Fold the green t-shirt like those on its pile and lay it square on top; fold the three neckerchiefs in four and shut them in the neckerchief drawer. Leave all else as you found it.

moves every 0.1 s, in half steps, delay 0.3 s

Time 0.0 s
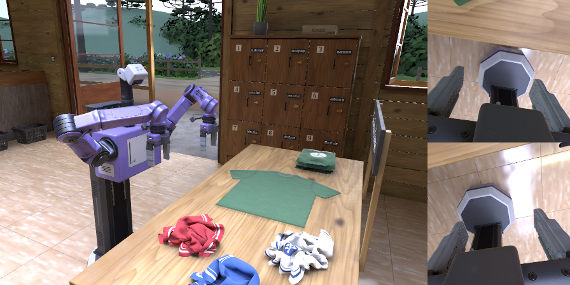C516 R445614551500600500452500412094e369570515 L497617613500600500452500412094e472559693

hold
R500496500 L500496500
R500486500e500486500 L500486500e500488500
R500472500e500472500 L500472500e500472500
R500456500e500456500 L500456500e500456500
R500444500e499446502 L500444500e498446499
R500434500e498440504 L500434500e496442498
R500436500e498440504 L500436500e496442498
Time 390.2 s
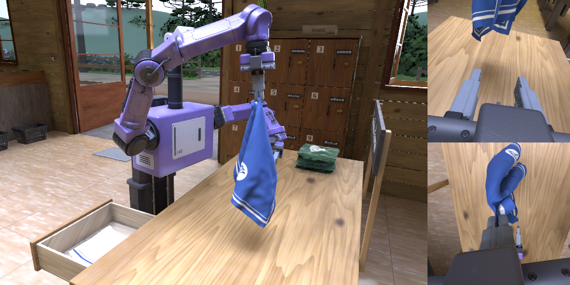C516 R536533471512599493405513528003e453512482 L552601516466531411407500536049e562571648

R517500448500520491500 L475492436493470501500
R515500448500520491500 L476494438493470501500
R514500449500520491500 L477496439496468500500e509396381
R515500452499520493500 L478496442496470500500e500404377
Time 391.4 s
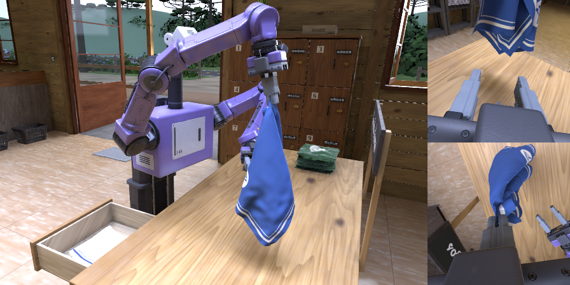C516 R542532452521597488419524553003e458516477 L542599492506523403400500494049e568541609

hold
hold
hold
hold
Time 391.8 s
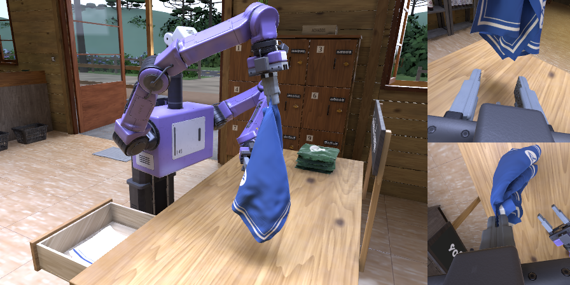C516 R542532451521597488419524553003e458516477 L542599491506523403400500493049e568540609

R500500500
L500500500
hold
hold
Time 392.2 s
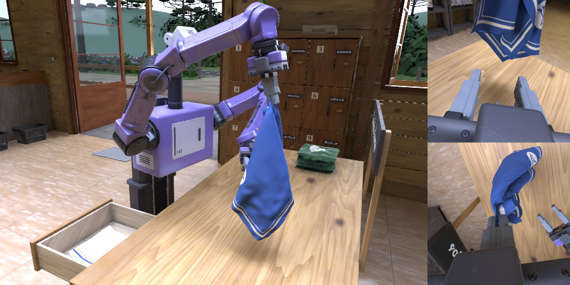C516 R542532451521597488419524553003e458516477 L542599491506523403400500493049e568540609

hold
hold
hold
hold
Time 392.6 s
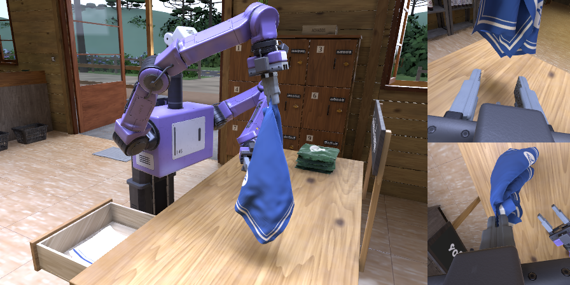C516 R542532451521597488419524553003e458516477 L542599491506523403400500493049e568540609

hold
hold
hold
hold
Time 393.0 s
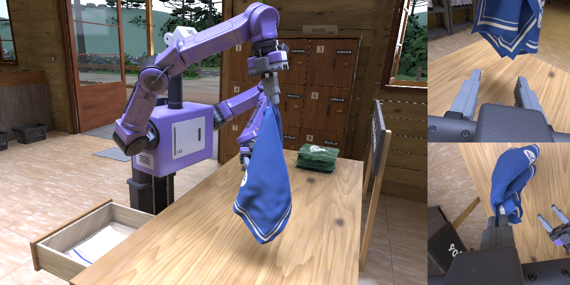C516 R542532451521597488419524553003e458516477 L542599491506523403400500493049e568540609

hold
hold
hold
hold
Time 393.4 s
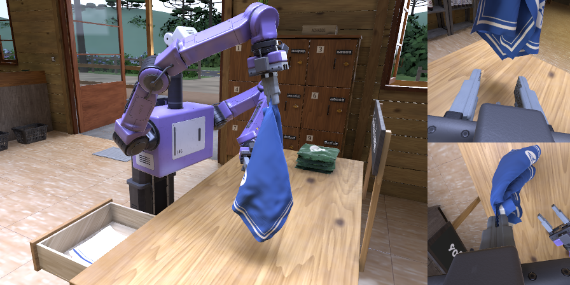C516 R542532451521597488419524553003e458516477 L542599491506523403400500493049e568540609

hold
hold
hold
hold
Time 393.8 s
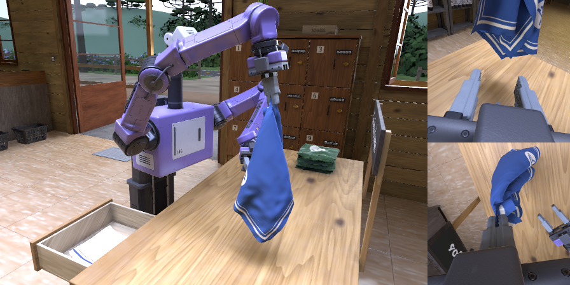C516 R542532451521597488419524553003e458516477 L542599491506523403400500493049e568540609

hold
hold
hold
hold
